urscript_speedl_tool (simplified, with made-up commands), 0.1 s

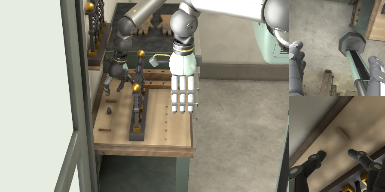R -143 1074 1798, -20 98 1, 69 13 71, 45, tips 0 -32 145, 23 102 129, 0 30 146, -23 102 129. L 106 757 1237, 0 100 0, 3 0 100, 126, tips 0 76 145, 23 -74 147, 0 -74 147, -23 -74 147. Base. Camera 2025, 0 52 85, 100 1 0

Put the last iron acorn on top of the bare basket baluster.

right: speedl(in_tool([-0.086, -0.149, 0.067, -0.28, 0.16, -0.44]), a=5)
right: rq_move(165)
right: set_thumb([0.000, 0.000, 0.000])
right: set_index([0.000, 0.000, 0.000])
right: set_middle([0.000, 0.000, 0.000])
right: set_ring([0.000, 0.000, 0.000])
left: speedl(in_tool([0.000, 0.000, 0.000, 0.00, 0.00, 0.00]), a=5)
left: rq_move(0)
left: set_thumb([0.000, 0.000, 0.000])
left: set_index([0.000, 0.000, 0.000])
left: set_middle([0.000, 0.000, 0.000])
left: set_ring([0.000, 0.000, 0.000])
set_base([0.000, 0.000, 0.00])
